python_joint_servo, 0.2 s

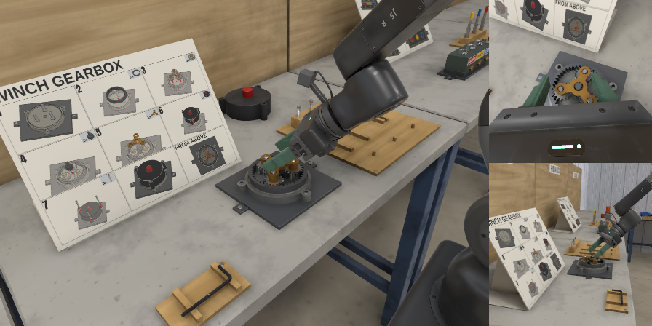R joints 16 19 117 88 27 67, 470 -11 80, 71 27 -65, 36 -93 -1, 71. Torso joints 470. Camera 85 465 464, 59 -59 -55, -73 -68 -6
arm.servo_j([0.271, 0.335, 2.039, 1.539, 0.472, 1.162])
arm.gripper.move(0.071)
torso.move(0.470)

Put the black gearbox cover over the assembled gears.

arm.servo_j([0.262, 0.303, 1.973, 1.354, 0.478, 1.376])
arm.gripper.move(0.067)
